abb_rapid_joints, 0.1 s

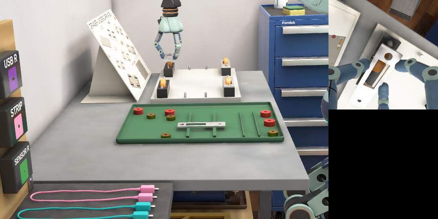R joints 19 43 58 4 67 153, 593 -205 848, 1 0 -100, -99 -12 -1, 42, tips 0 -31 147, 24 14 146, -24 14 145. Torso joints 159. Base. Camera 208 1843 1238, 19 -94 -28, -98 -19 -4
MoveAbsJ [18.8,43.4,58.1,3.9,67.2,153.3], vmax, fine, tool0;
g_MoveTo 41.9;
Set_thumb [0.0,-31.4,146.5];
Set_index [24.0,14.2,145.8];
Set_middle [-23.7,14.2,145.5];
Set_torso [159.4];
Set_base [0.0,0.0,0.0];

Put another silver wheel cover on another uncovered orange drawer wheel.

MoveAbsJ [19.2,43.9,57.4,4.0,67.4,152.8], vmax, fine, tool0;
g_MoveTo 27.0;
Set_thumb [0.0,-24.5,144.1];
Set_index [23.6,9.2,145.1];
Set_middle [-22.2,9.0,144.3];
Set_base [0.0,0.1,0.0];
